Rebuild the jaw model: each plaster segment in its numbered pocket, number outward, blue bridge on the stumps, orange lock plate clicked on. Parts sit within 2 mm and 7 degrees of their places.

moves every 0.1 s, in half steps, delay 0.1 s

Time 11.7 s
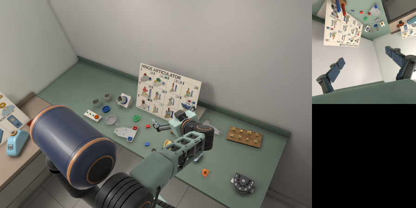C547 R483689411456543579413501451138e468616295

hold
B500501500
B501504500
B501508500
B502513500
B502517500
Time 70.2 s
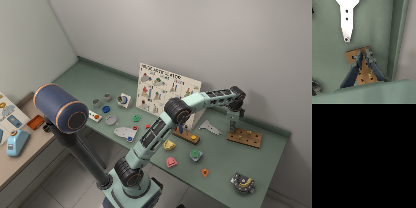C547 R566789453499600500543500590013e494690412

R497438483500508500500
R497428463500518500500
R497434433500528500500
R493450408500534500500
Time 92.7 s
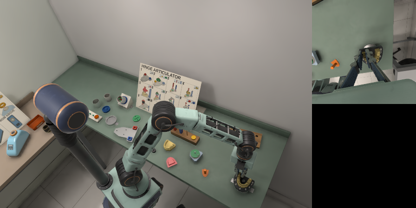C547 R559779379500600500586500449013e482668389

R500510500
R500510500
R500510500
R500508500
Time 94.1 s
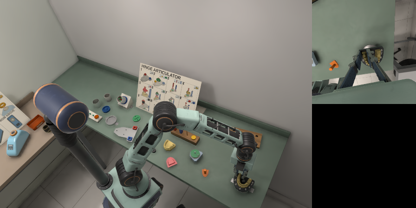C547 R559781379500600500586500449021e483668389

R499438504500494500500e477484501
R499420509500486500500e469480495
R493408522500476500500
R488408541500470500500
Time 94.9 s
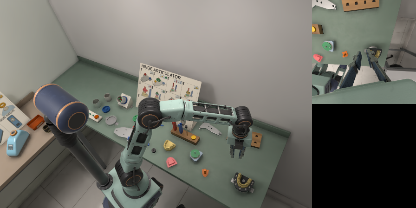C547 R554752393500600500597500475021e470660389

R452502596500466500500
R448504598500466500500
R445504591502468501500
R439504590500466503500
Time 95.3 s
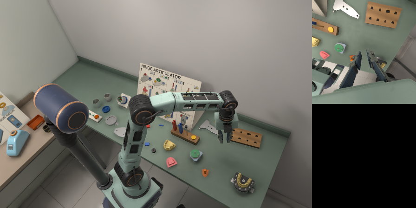C547 R544752414500600500600500501021e462657392

R435506586500466503500
R431504588502466501500
R429504580500468500500
R425504576500466500500
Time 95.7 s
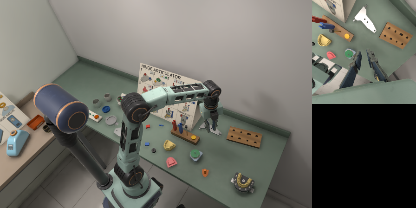C547 R530752433499600500596501527021e456656393

R418504574502466501500
R416502570502466501500
R417504566502466501500
R410504565502466501500
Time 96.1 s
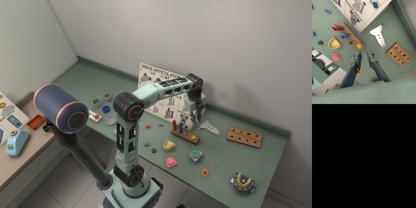C547 R512753448500600500587501550021e450654394

R408504562500466500500
R408504554500466500500
R405504552500466503500
R403504551500466503500
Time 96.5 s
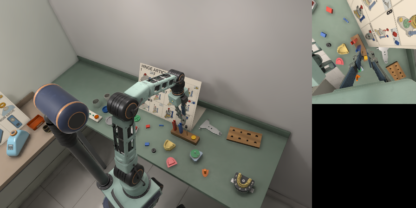C547 R493754461500600499571500571021e445653395

R404514546500466500500
R407526543500466500500
R415546535502468501500
R424566529500468503500e492508534
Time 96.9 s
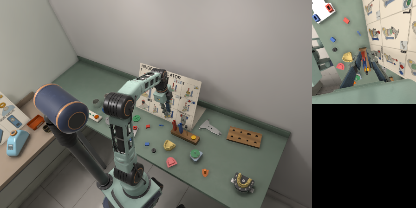C547 R472757471500600499550501586021e442653397

R440586521500466503500
R459596515502466501500
R480590507502474501500
R489576505502482501500
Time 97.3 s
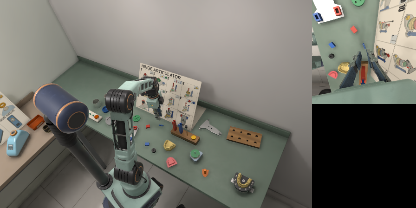C547 R459775476500600499527501596021e442656406

R496554502500490500500
R498534499
R498516499
R501504498
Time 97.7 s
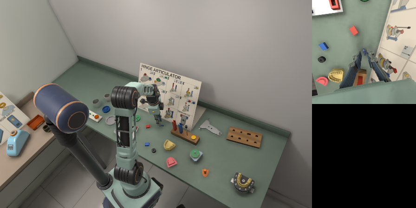C547 R457787477499600499518502598021e444660413

hold
hold
R502508501
R502518501
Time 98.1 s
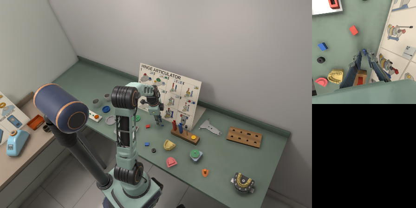C547 R457788477499600499519501598021e444660413

R500522500
R500522500503500500500
R499518502
R500510500
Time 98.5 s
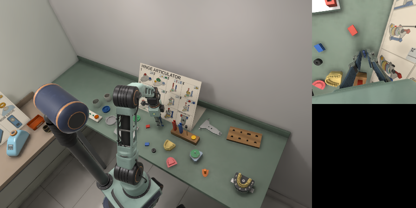C547 R457792477500600500519501598021e445661415

R500504500
hold
hold
R500500500500500500486
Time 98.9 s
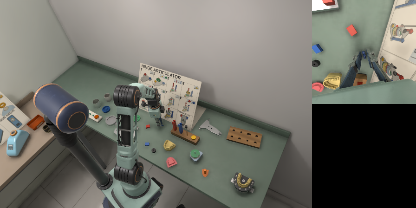C547 R457794477500600500519500598021e446662416

hold
hold
hold
hold
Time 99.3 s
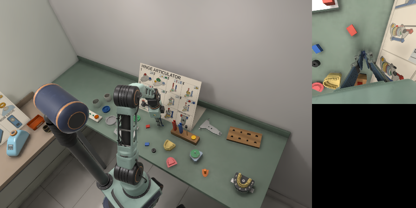C547 R457794477500600500519500598009e446662416

R500500500500500500496
hold
hold
R500484500
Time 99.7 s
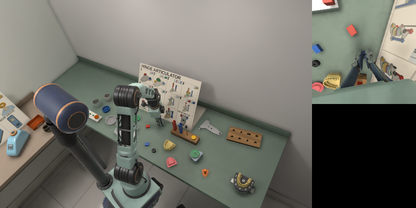C547 R457794477500600500519500598009e446662416

R500462500500502500500
R501436498500508500500
R505420496499514502500
R516404495499524502500
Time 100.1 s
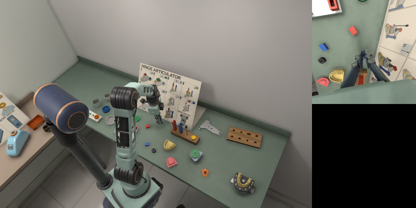C547 R458784477500600500523500597009e444659411

R529398491500532500500
R543406485498534499500
R561416478497536500500
R578434471499534502500
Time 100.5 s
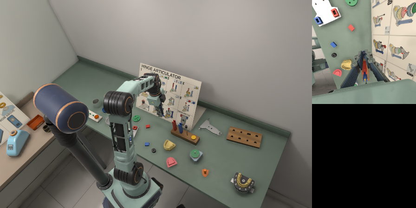C547 R465763474500600500544500590009e441654400

R590454465500534500500
R598474458498536499500
R597490455498534499500
R601496450498536499500
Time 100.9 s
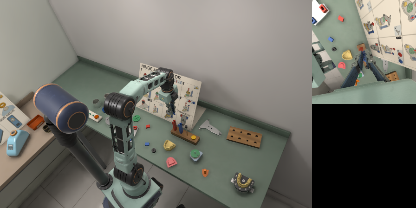C547 R484754466499600500566500575009e443653395

R599496446500536500500
R595494445500534500500
R594494442498534499500
R591496440498534499500
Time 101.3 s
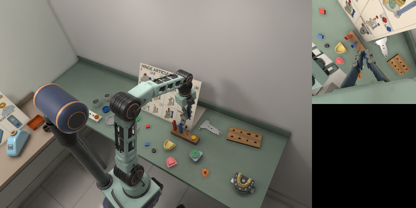C547 R506752455499600500584501555009e448654395

R589496436500534497500
R587496432500534497500
R584496430500534500500e526510504
R580494425500536500500
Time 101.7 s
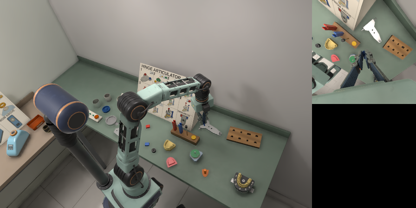C547 R525752441499600500595501532009e454655395

R575494424498534499500
R575494418498534499500
R571496416498534499500
R567494412498534499500
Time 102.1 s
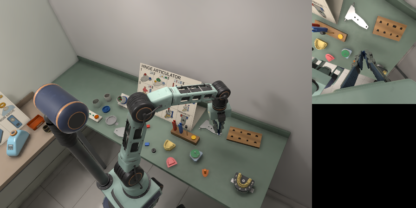C547 R542750424499600500600501506009e462658395

R562494409501534498500
R557496405501534498500
R554496403500534500500
R549496402498536499500
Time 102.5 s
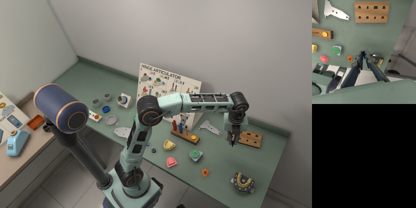C547 R555749404499600501598501480009e470661392

R544498399498536499500
R538512401498534499500
R534530403498534499500
R525558422500534500500e538524493
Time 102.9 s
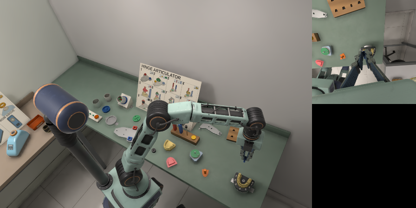C547 R565751382499600501589501455009e478664388

R516580440500532500500
R509586464498526499500
R503576482498520499500
R502554494
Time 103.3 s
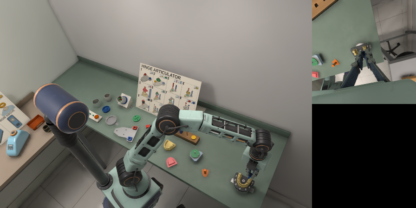C547 R568767371499600501577501436009e486670386

R501534498498504499500
R498516499
hold
hold
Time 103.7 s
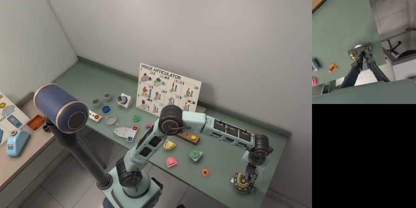C547 R568774370499600500575501433009e488672387

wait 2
R502502501500498500500
R502508501503494500500
R502512501
R500512500
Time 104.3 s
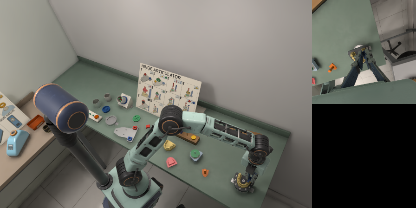C547 R568774370500600501576501435009e489672387

R499510502
R499510502
R500508500
hold
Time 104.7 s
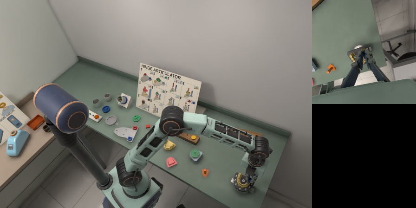C547 R568777370500600501576501435009e489673387

hold
R500500500500500500510
hold
hold
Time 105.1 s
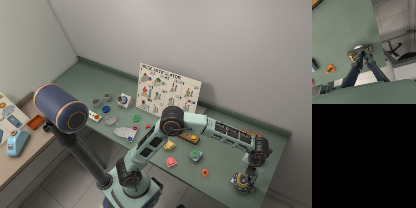C547 R568777370500600501576501435009e490673387

hold
hold
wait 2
R500488500
R496478502
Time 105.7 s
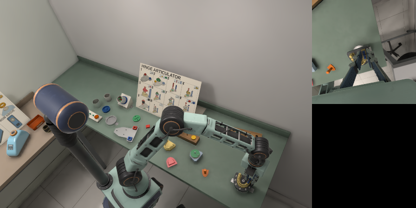C547 R568777370500600501576501435019e490673387

R482474507501496498500
R467476515505492496500
R452484522514484491500
R441492524521478485500
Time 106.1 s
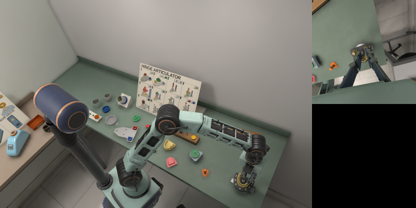C547 R565772372501600503578501438019e484669386

R436498523523476485500
R439500522522476487500
R441504524524474488500
R438504524525474489500
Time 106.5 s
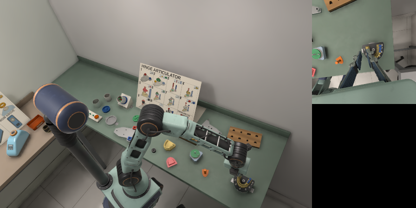C547 R552771377510597520588500452019e470659379

R438504524527474490500
R439504522528474493500
R440506521528474493500
R442508522526474494500
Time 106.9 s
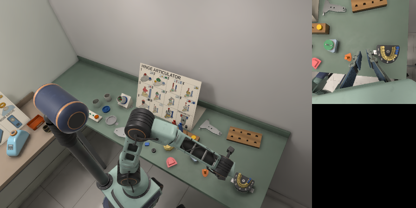C547 R538772382512590541595500470019e463655372

R439510522528474496500
R442512522527476497500
R443518520524478498500
R449524519518482499500
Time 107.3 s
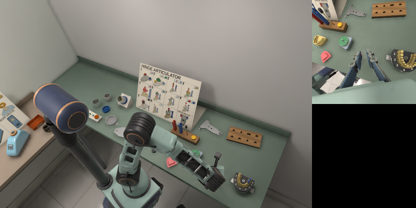C547 R525774387507580560599500488019e463655367

R467526511510490500500
R486522505
R496514502
hold
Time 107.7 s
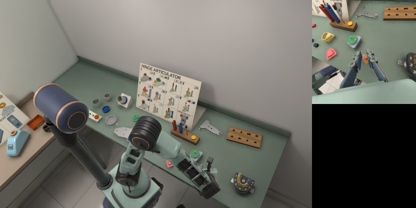C547 R518779389503574567600500496019e468658365

hold
hold
hold
R500510500500500500508e511506505
R500518500
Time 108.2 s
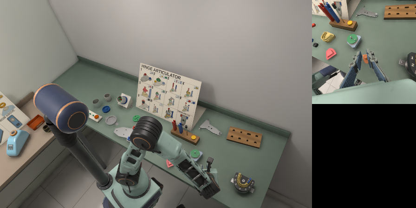C547 R518780389502574567600500496019e468658365

R500522500
R501522498
R501518498
R500512500
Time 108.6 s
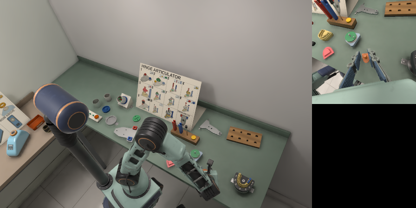C547 R518785389502574567600500496027e472660365

R500506500500500500500
R500502500
hold
hold
R500500500500500500473
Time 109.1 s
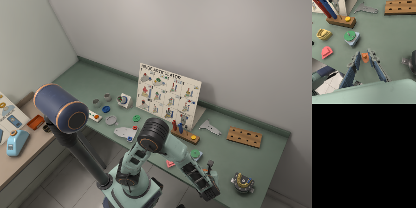C547 R518786389502574567600500496027e474661365

hold
hold
hold
hold
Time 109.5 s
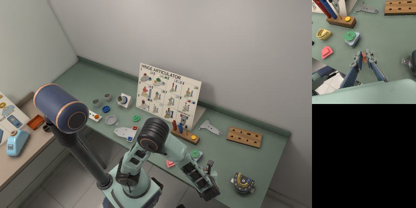C547 R518786389502574567600500496014e474661365

hold
hold
hold
R500484500
R500468500
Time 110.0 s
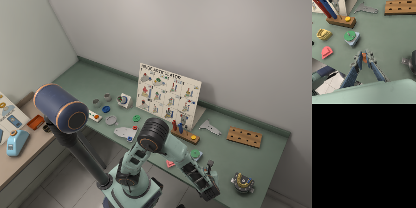C547 R518786389502574567600500496013e474661365

R506448499500504500500
R516434495500508500500
R532434486500512500500
R551442478502516501500
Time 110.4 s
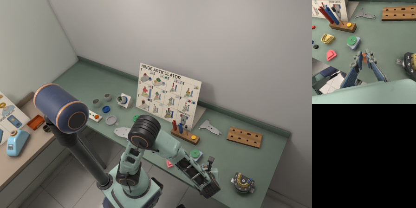C547 R520775389504574567600500493013e465656366

R571454470502520501500
R586464464501524498500
R591474460501526498500
R592482458501526498500
